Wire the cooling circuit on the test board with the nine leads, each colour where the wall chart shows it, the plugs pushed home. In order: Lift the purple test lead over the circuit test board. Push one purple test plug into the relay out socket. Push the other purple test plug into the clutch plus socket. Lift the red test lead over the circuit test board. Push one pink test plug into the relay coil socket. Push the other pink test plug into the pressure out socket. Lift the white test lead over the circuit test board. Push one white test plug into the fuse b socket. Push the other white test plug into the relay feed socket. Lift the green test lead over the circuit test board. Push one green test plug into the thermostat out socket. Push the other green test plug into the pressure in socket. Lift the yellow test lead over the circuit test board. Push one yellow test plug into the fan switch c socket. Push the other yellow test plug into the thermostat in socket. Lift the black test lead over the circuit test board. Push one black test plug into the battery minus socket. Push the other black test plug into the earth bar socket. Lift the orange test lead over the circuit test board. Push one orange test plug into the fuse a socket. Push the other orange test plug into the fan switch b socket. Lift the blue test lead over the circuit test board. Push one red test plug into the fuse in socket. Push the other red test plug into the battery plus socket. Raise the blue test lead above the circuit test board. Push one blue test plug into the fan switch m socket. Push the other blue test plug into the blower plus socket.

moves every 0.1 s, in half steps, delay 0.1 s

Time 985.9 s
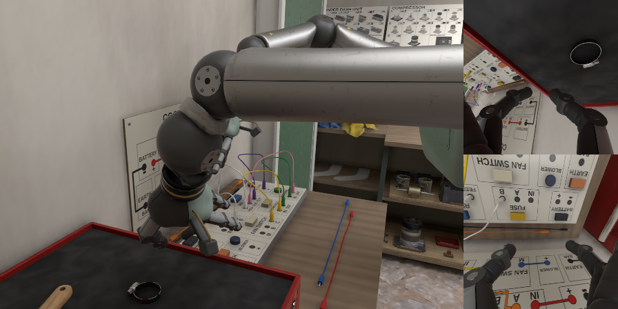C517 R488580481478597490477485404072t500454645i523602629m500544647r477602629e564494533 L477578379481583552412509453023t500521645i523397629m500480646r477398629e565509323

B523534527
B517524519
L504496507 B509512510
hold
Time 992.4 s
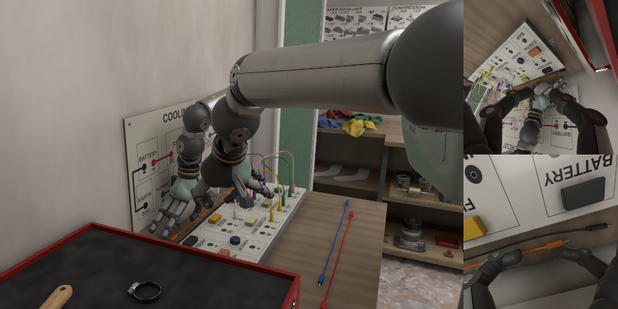C517 R468624487490599498441492419046t500467629i523603629m500531631r477603629e538523518 L495578421487583554407508464023t500521645i523397629m500480646r477398629e545505320

R524500550501504496500
R518498536
R512498519501502499500
hold
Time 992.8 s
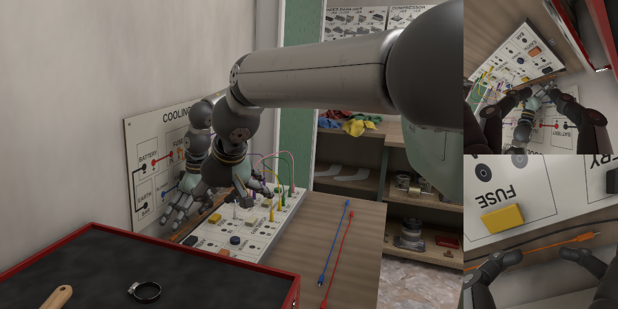C517 R473625498493600499439495421046t500467629i523603629m500531631r477603629e541522526 L495578421487583554407508464023t500521645i523397629m500480646r477398629e545505320

hold
R503498500
hold
R501504501497502497500
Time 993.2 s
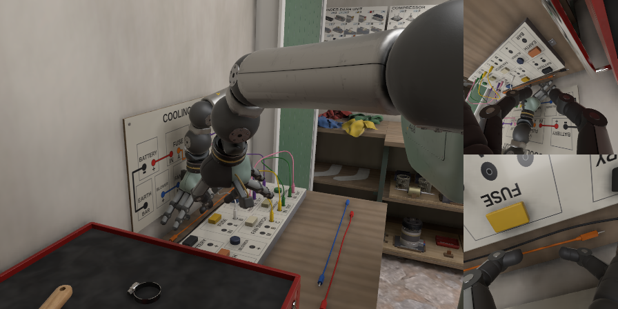C517 R473625499493600500439496421046t500467629i523603629m500531631r477603629e541522526 L495578421487583554407508464023t500521645i523397629m500480646r477398629e545505320

R499514501496506493500
R497528503496508493500
R500540500
R503542500
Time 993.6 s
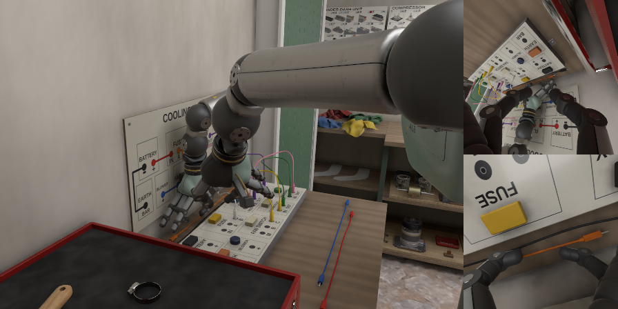C517 R472628499497600497436496424046t500467629i523603629m500531631r477603629e540526523 L495578421487583554407508464023t500521645i523397629m500480646r477398629e545505320

R504536501
R503520500499500501500
R503508500
hold
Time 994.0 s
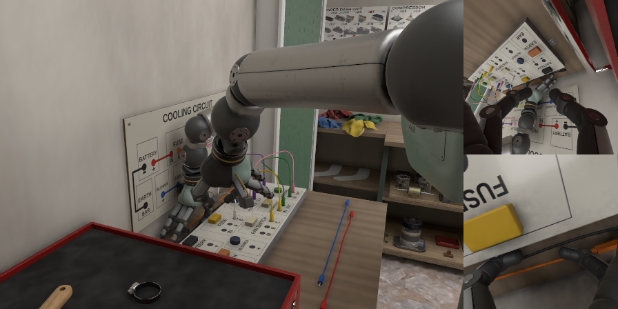C517 R473635499497600497435496424045t500468629i523603629m500531631r477603629e539530521 L495578421487583554407508464023t500521645i523397629m500480646r477398629e545505320

Rt500499501
hold
Rt500505501m500497500
R503504500t500506501m500495500
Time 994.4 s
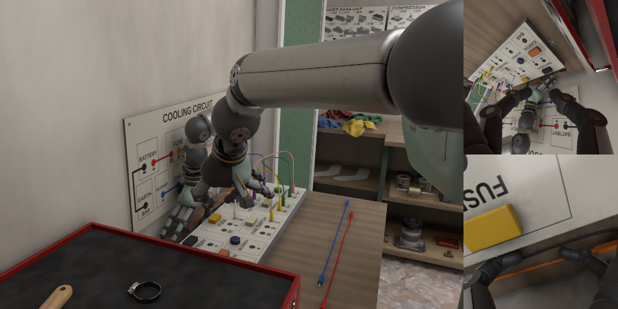C517 R472635499497600497435496424046t500468628i523603629m500531631r477603629e539531521 L495578421487583554407508464023t500521645i523397629m500480646r477398629e545505320

Rm500495500
Rt500505501m500495500
Rm500495500
R501504496496500502500m500495500
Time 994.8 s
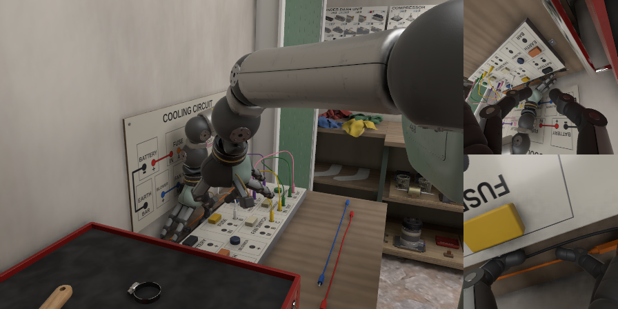C517 R473635500497600497435496424036t500472628i523603629m500526631r477603629e539531521 L495578421487583554407508464023t500521645i523397629m500480646r477398629e545505320

Rm500495500
R503506497497500503500t500503501m500495500
R503506497497498503500t500503501m500495500
Rt500503501m500495500
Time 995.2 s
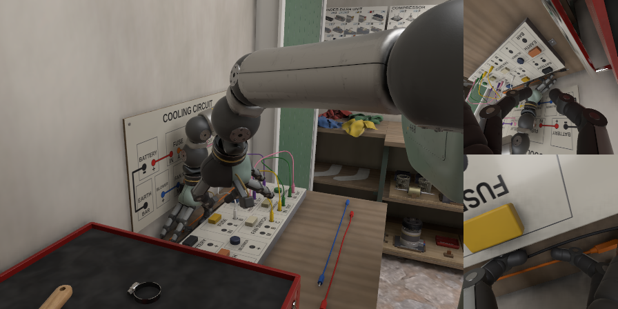C517 R473635500497600496435495424028t500474628i523603629m500520631r477603629e540531522 L495578421487583554407508464023t500521645i523397629m500480646r477398629e545505320

R501504499494500503500t500504501m500495500
Rt500504501m500495500
R501506499496500504500t500504501m500495500
R503506497496500504500t500504501m500495500
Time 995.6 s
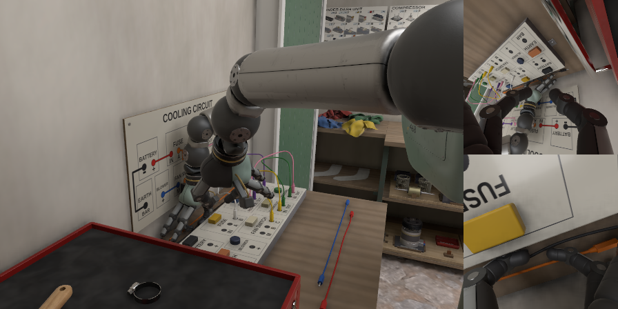C517 R473635500495600494435493424020t500477628i523603629m500514631r477603629e540531524 L495578421487583554407508464023t500521645i523397629m500480646r477398629e545505320

R503504497496500504500m500495500
R503504497494500503500t500504502m500495500
R501506499494500503500t500504502m500495500
R501506499494500503500t500504501m500494499
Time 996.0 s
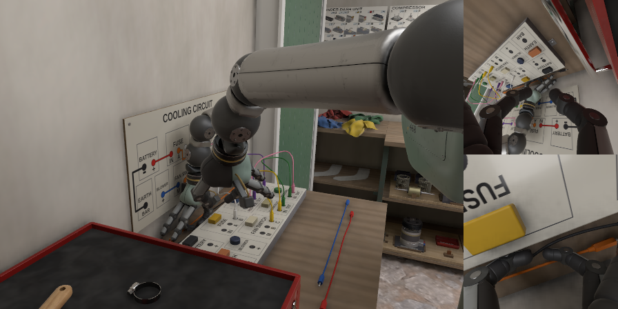C517 R473635499493599492435489424011t500481628i523603629m500509631r477603629e542531527 L495578421487583554407508464023t500521645i523397629m500480646r477398629e545505320

R503506497496500504500t500504501m500494499
Rt500504501m500494499
R503504497m500495500
R501502499t500504502
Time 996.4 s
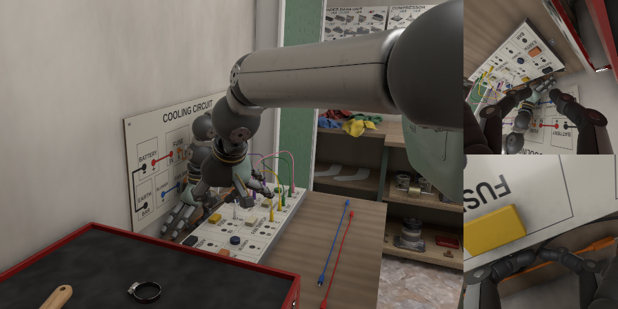C517 R472635499491599490436486425002t500485627i523603629m500504631r477603629e543531529 L495578421487583554407508464023t500521645i523397629m500480646r477398629e545505320

R501498499t500504501
R503492500t500505501m500499499
R503484500t500503499i500499501m500494496r500499501
R503474500t500505497i500495505m500489493r500495505e496480499
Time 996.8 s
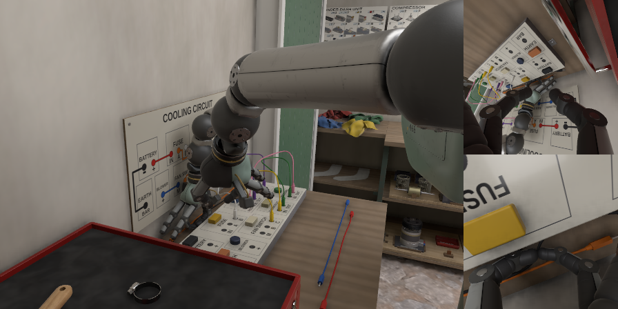C517 R472635499491599490436486425000t500488629i523603629m500503632r477603629e543531530 L495578421487583554407508464023t500521645i523397629m500480646r477398629e545505320

R503468500t500507495i500494505m500485490r500494505e496476499
R503466500i500494505r500494505e497482500
R503466500i500494505r500494505
R501466499t500508495i500494505r500494505
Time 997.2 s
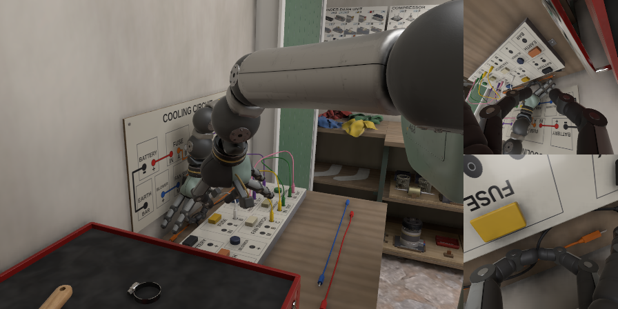C517 R472629499491599489436486425000t500488629i523597634m500502632r477597634e544526531 L495578421487583554407508464023t500521645i523397629m500480646r477398629e545505320

R503476500i500493505r500493505
R503488500
hold
Ri500496502r500497502
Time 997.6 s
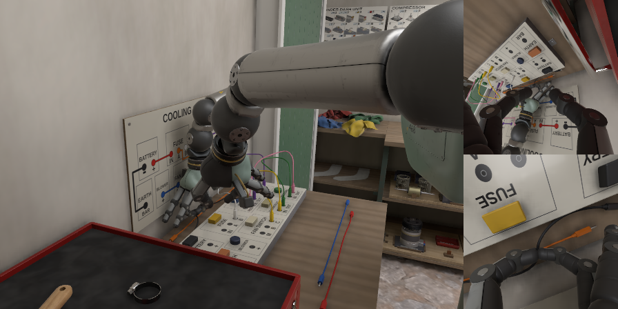C517 R472624499491599489436486425000t500488629i523590639m500502632r477590639e544523532 L495578421487583554407508464023t500521645i523397629m500480646r477398629e545505320

Ri500496502r500496502
Ri500496502
Ri500495502
Ri500495502r500496502
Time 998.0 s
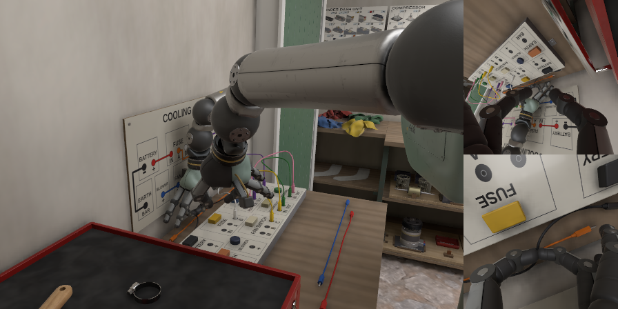C517 R472624499491599489436486425000t500488629i523585642m500502632r477585642e544523532 L495578421487583554407508464023t500521645i523397629m500480646r477398629e545505320

Ri500495502r500496502
Ri500496502r500496502
R503494500r500497501
R503472500r500497501
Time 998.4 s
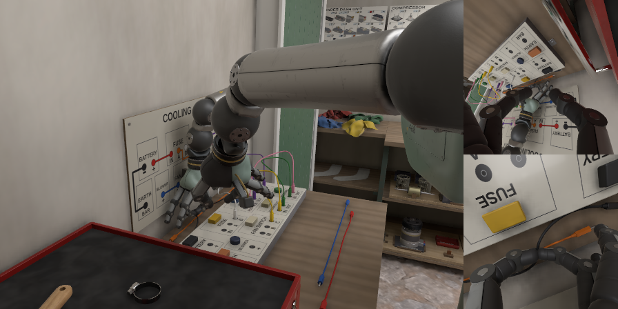C517 R472624499491599489436486425000t500488629i523579644m500502632r477582644e544523532 L495578421487583554407508464023t500521645i523397629m500480646r477398629e545505320

R503444500499498501500r500497501
R504418496493498504500
R505404491489496506500
R507398490485496508500
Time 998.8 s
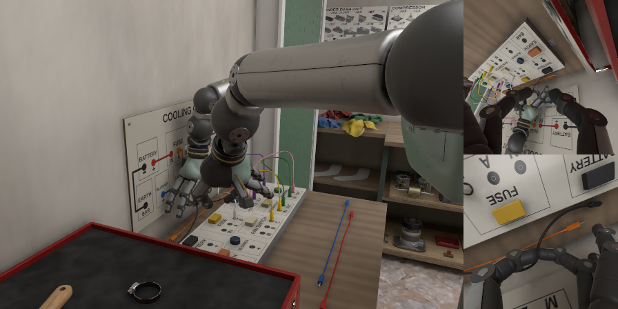C517 R472613498489599487437483425000t500488629i523578645m500502632r477578645e546518535 L495578421487583554407508464023t500521645i523397629m500480646r477398629e545505320

R510396487482494510500e532456536
R510398487482494510500
R508396486482494510500
R507398484482494510500
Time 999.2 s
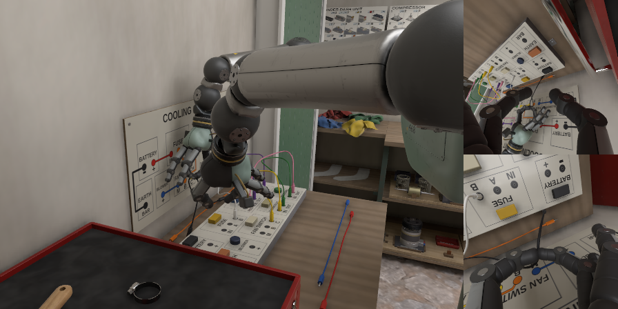C517 R474590496482595475442469425000t500488629i523578645m500502632r477578645e554508544 L495578421487583554407508464023t500521645i523397629m500480646r477398629e545505320

R507396484479494511500
R509398484479494511500
R511400483481494512500
R513402474481494512500e526484519
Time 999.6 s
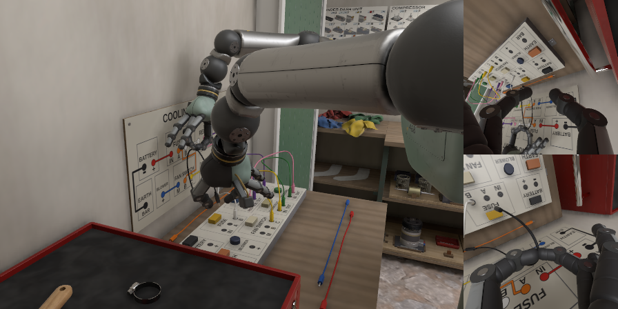C517 R475568492476589460448454428000t500488629i523578645m500502632r477578645e562504551 L495578421487583554407508464023t500521645i523397629m500480646r477398629e545505320

R517406464478494512500e525486518
R521410454476494513500e526498522
R525416447475492515500e523508522
R529426440474492516500e522512521
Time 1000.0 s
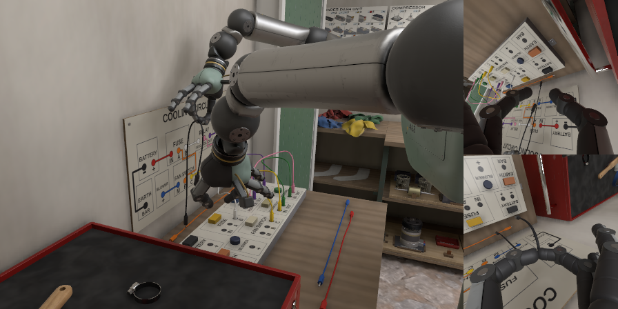C517 R478547484470578446457438435000t500488629i523578645m500502632r477578645e568501556 L495578421487583554407508464023t500521645i523397629m500480646r477398629e545505320

R533434432474492516500
R536438427472492515500
R537442425472492515500
R536448427474492516500
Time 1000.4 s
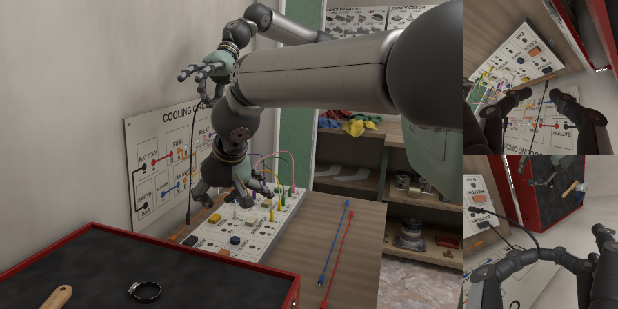C517 R485532469465562430469422446000t500488629i523578645m500502632r477578645e573505560 L495578421487583554407508464023t500521645i523397629m500480646r477398629e545505320

R533452432475492515500 L501502501
R528460444479494513500 L502520513500498500500
R523468455485496510500 L499542527500494500500e475512529
R515482475490496505500 L498562540500492500500
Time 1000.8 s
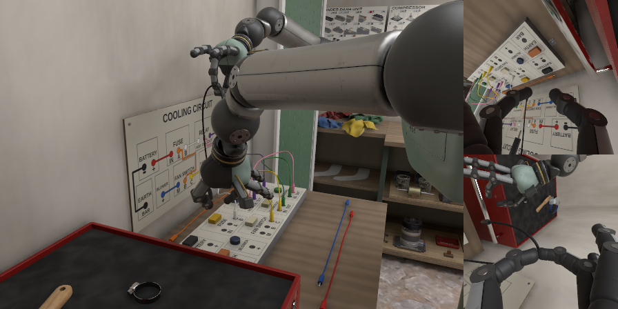C517 R491521455463545419481411459000t500488629i523578645m500502632r477578645e574509562 L495580422487583553407508464023t500521645i523397629m500480646r477398629e544506321

R505494494496498502500 L499572545500492500500
L496572551500492500500
L490566554500494500500
R504498498 L486554550500496500500
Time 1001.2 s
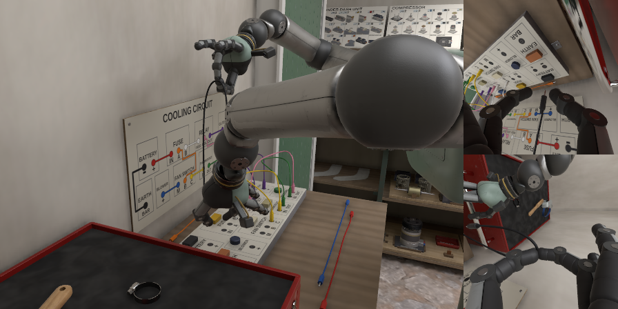C517 R492519452463541417483409463000t500488629i523578645m500502632r477578645e574510562 L494595432484584552410509458023t500521644i523397629m500480646r477398629e536512330

L484542546
L487530537e479516543
L490522529e484512534
L495510514e492508517
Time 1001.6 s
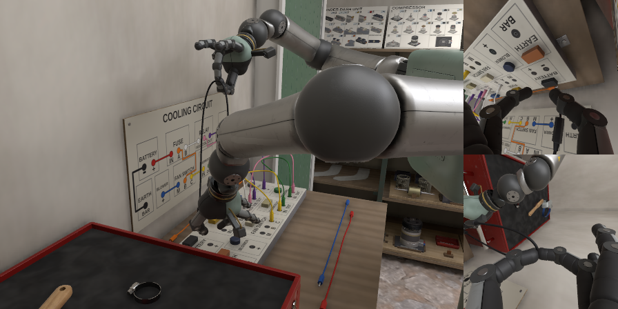C517 R493519452463541416483409463000t500488629i523578645m500502632r477578645e574510563 L490605442484584552410509457023t500521644i523397629m500480646r477398629e530518341

Le497502506
hold
hold
hold
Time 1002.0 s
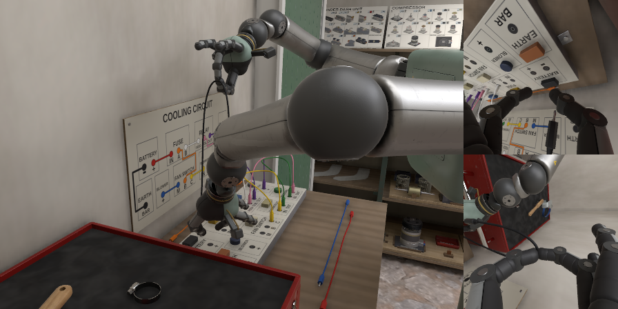C517 R493519452463541416483409463000t500488629i523578645m500502632r477578645e574510563 L489607444483584552410509457023t500521644i523397629m500480646r477398629e529518343

hold
hold
R503500497
hold
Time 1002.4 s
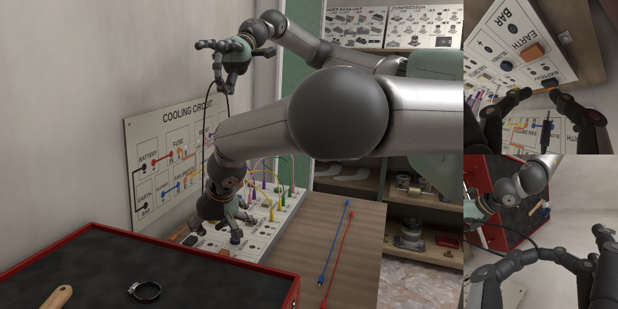C517 R493519452463541416483409463000t500488629i523578645m500502632r477578645e574510563 L489607444483584552410509457023t500521644i523397629m500480646r477398629e529518343

R503498497
hold
hold
hold
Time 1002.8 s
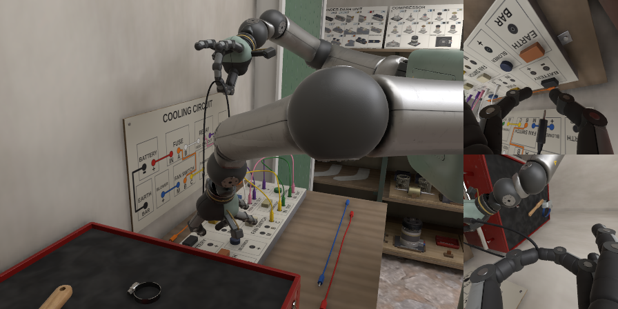C517 R493519451463541416483409463000t500488629i523578645m500502632r477578645e574510562 L489607444483584552410509457023t500521644i523397629m500480646r477398629e529518343

hold
hold
hold
hold
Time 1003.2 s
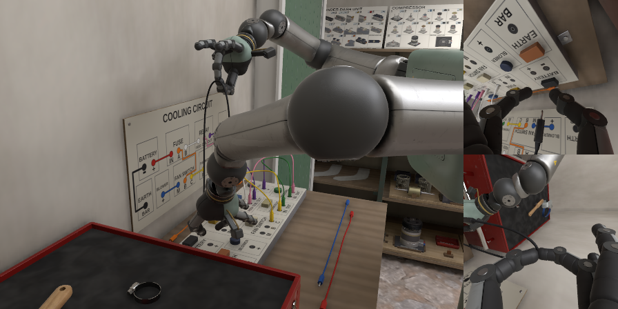C517 R493519451463541416483409463000t500488629i523578645m500502632r477578645e574510562 L489607444483584552410509457023t500521644i523397629m500480646r477398629e529518343

hold
hold
hold
hold
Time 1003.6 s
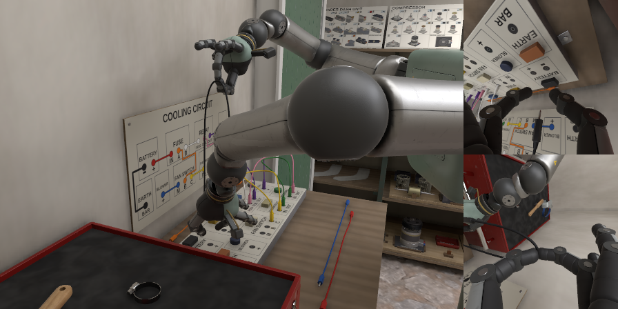C517 R493519451463541416483409463000t500488629i523578645m500502632r477578645e574510562 L489607444483584552410509457023t500521644i523397629m500480646r477398629e529518343

hold
hold
hold
hold
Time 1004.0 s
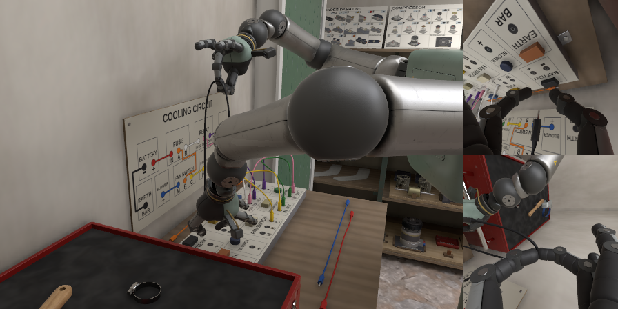C517 R493519451463541416483409463000t500488629i523578645m500502632r477578645e574510562 L489607444483584552410509457023t500521644i523397629m500480646r477398629e529518343

hold
hold
hold
hold
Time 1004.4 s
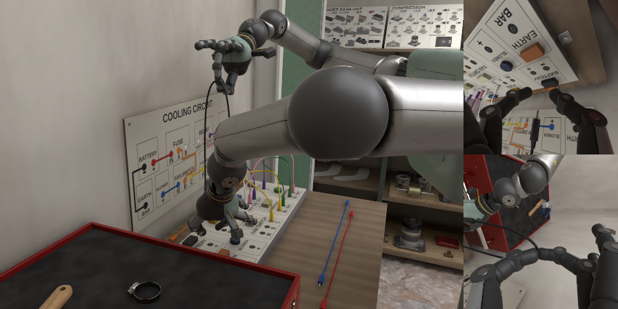C517 R493519451463541416483409463000t500488629i523578645m500502632r477578645e574510562 L489607444483584552410509457023t500521644i523397629m500480646r477398629e529518343

hold
hold
L497486503501510501500
L493472507501522501500
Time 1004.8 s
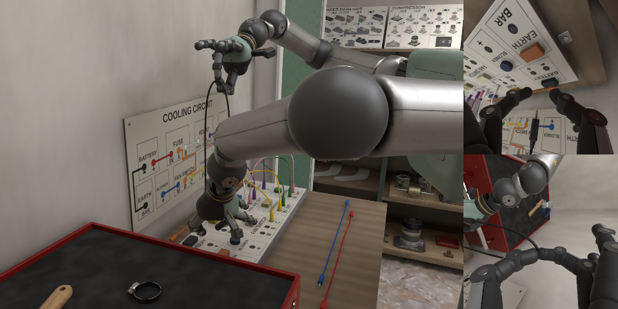C517 R493519451463541416483409463000t500488629i523578645m500502632r477578645e574510562 L489607444483584552410509457023t500521644i523397629m500480646r477398629e529518343

L490464510500528500500
L488462513500530500500
L489464520500526500500
L491468524500520500500
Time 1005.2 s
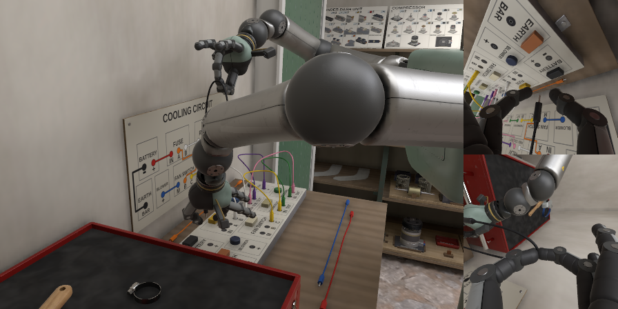C517 R493519451463541416483409463000t500488629i523578645m500502632r477578645e574510562 L487600447493584555404509475023t500521644i523397629m500480646r477398629e528514346

L495478526500512500500
L496486524
L500492514
hold
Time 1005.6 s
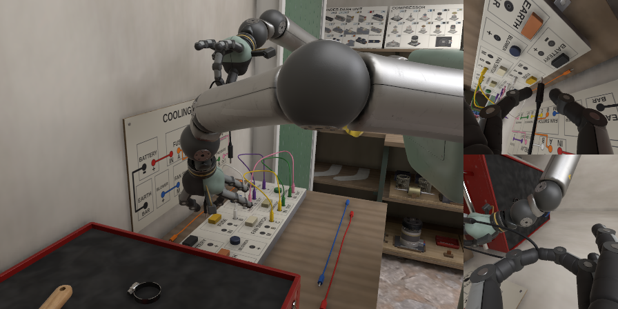C517 R493519451463541416483409463000t500488629i523578645m500502632r477578645e574510562 L485595452499584555402509484023t500521644i523397629m500480646r477398629e527512353

hold
hold
L501498499
hold
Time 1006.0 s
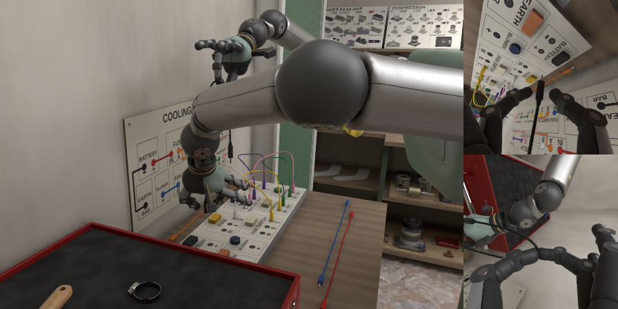C517 R493519451463541416483409463000t500488629i523578645m500502632r477578645e574510562 L485595453499584555402509484023t500521644i523397629m500480646r477398629e527512353

hold
L501498499
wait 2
L504498498t500499500m500501500
L506498497t500496500m500504500
L506498497
Lt500496500m500504500
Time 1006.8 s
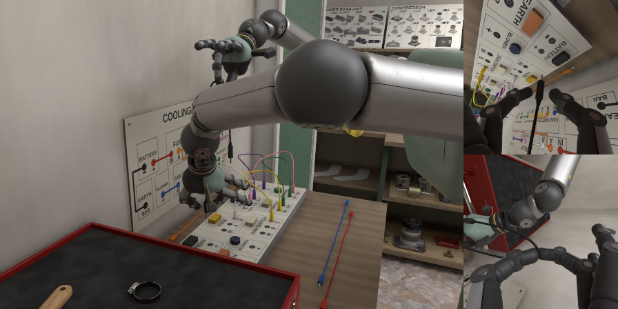C517 R493519451463541416483409463000t500488629i523578645m500502632r477578645e574510562 L485595453499584555402509484021t500520644i523397629m500481646r477398629e527512353

Lt500496500m500504500
L501500499t500496500m500504500
Lt500496500m500504500
R501502499 L501504499t500496500m500504500
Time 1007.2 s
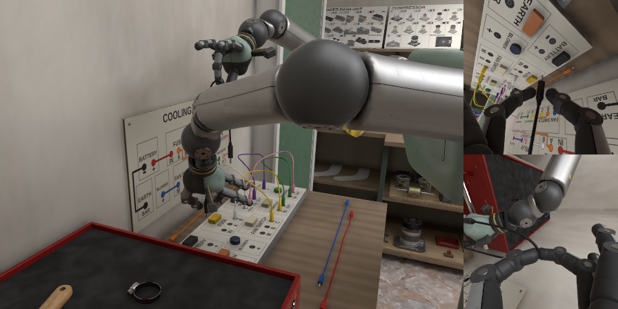C517 R493519451463541416483409463000t500488629i523578645m500502632r477578645e574510562 L485595453499584555402509484012t500516644i523397629m500486646r477398629e527512353

R500522497 L499518499t500496500m500504500
R496546496e497512500 L497538497501496501500t500497499m500506498
R491564497 L494554497t500488494i500504504m500520489r500504504
R491566497 L493560496501496501500t500479489i500506505m500532480r500506505
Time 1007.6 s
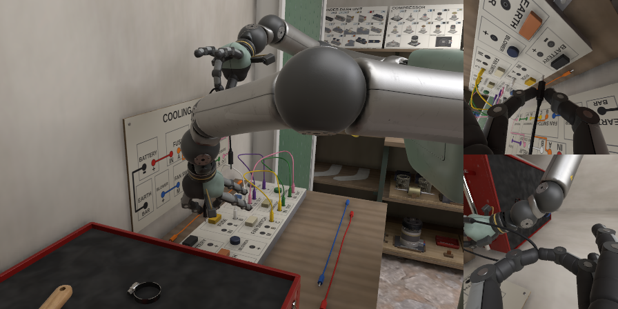C517 R492525451463541416483409463000t500488629i523578645m500502632r477578645e574512563 L485599453498583555402509483007t500513645i523397629m500488647r477398629e526515353

R497562497 L494558497t500477487i500506505m500535478r500506505e493532510
R501552499 L499550499t500477487i500506505r500506505e495526514
R504540498 L501538499i500506505r500506505
R503532500 L504530498500498500500i500507505r500507505
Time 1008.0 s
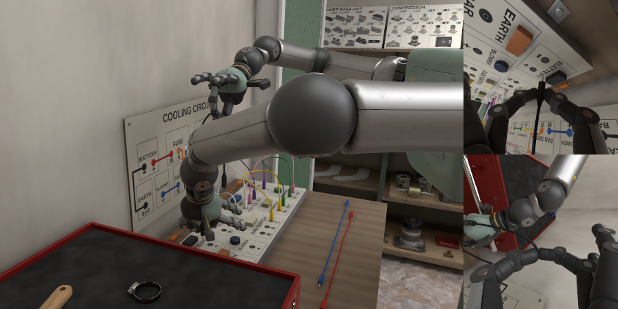C517 R490538451463541416483409463000t500488629i523578645m500502632r477578645e573517563 L483612453497583556402508482004t500512644i523403634m500490645r477404635e525521355

R501514499 L501514499t500478488i500506504
hold
R503498497 Li500505503r500504502
Li500505503r500505503
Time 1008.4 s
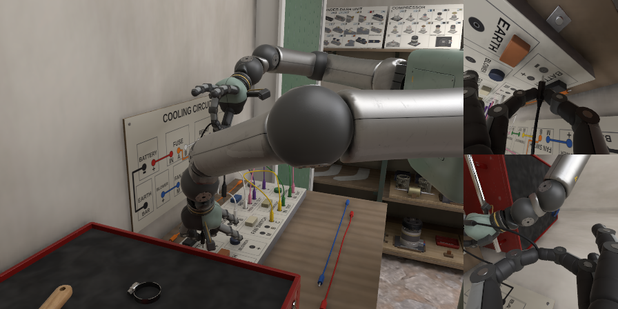C517 R490543451463541416483409463000t500488629i523578645m500502632r477578645e574519564 L483616453496583555402508481004t500511644i523411640m500490645r477411640e525524356

hold
Li500503502r500505502
hold
R501502499 L503502497
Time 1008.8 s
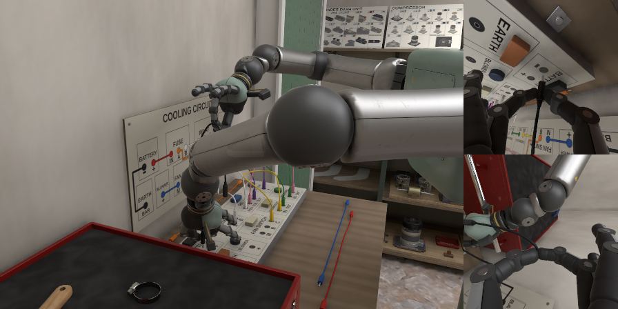C517 R490543451463541416483409463000t500488629i523578645m500502632r477578645e574519564 L483616452496583555402508481004t500511644i523415642m500490645r477416643e525524356

R501508499 L504510496503500503500r500504502
R504512498 L503514497i500499499
R503510497 L501510499
R501508499 L500506503
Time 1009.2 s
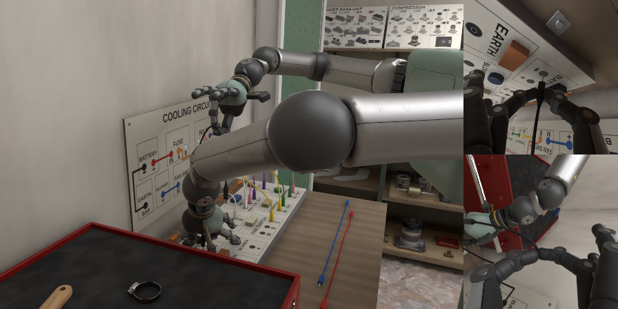C517 R490544451463541417483409463000t500488629i523578645m500502632r477578645e574520564 L483618452495582556402508481004t500511644i523416643m500490645r477421645e525526355

R501506499 L502506504i500502501
R503506500 L503506503
R504504498 L503504497
R503504497 L503506494
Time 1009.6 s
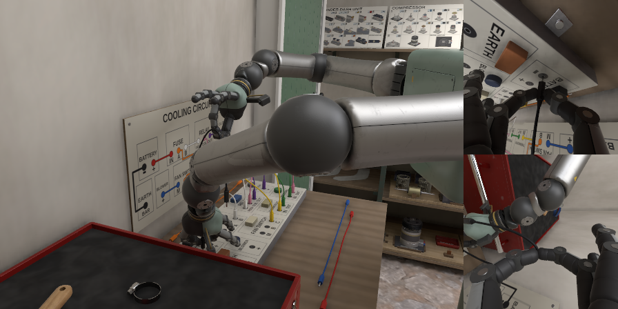C517 R490546451463541416483409463000t500488629i523578645m500502632r477578645e574521564 L483620453495582556402508481004t500511644i523417643m500490645r477422645e525527356

R503508497 L501510496
R501510499 L503514497
R501508499 L503516497
R501506499 L501518496
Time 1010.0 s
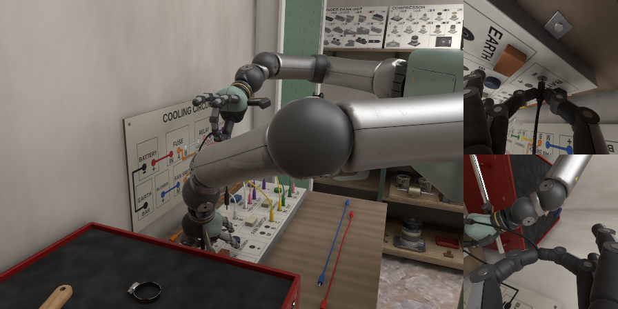C517 R490548451463541417483409463000t500488629i523578645m500502632r477578645e574522564 L483621453495582557402507481003t500511643i523418644m500490645r477422645e525528356

L503520494
L504522493
L504526493
L503524494
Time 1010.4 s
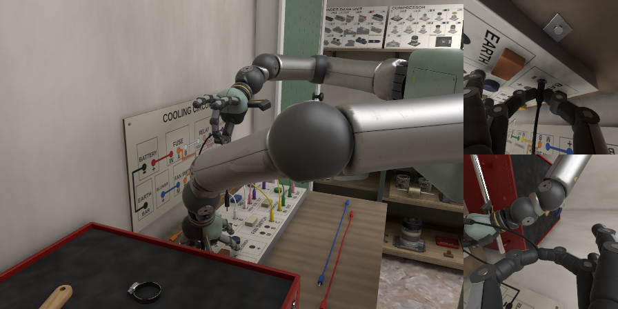C517 R491549451463541417483409463000t500488629i523578645m500502632r477578645e574522564 L483623453495582557402507481003t500511643i523418644m500490645r477422645e525529356

hold
L504516493
L503508494
L503502497
